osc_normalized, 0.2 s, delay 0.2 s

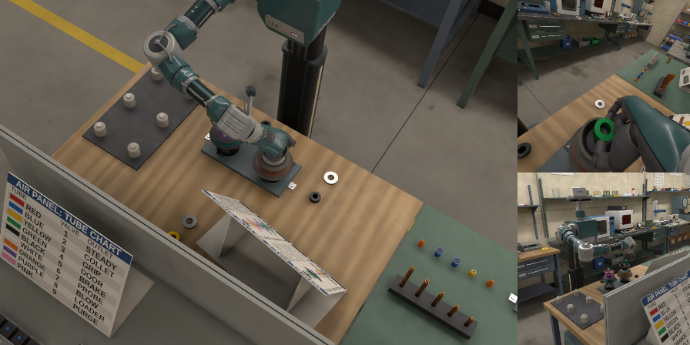R 368 162 1026, -33 -13 -93, -34 94 -2, 20, tips 17 23 107, 17 72 108, 6 45 63, -10 42 56, -22 42 51. Base. Camera 1266 632 2506, -45 -26 -85, -55 83 4

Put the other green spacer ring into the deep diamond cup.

[-0.002, 0.002, -0.067, 0.000, 0.000, 0.000, 0.89, 0.000, 0.000, 0.000, 0.000, 0.000, 0.000, 0.000, 0.000, 0.000, 0.000, 0.000, 0.000, 0.000, 0.000, 0.000, 0.000, 0.000, 0.000]
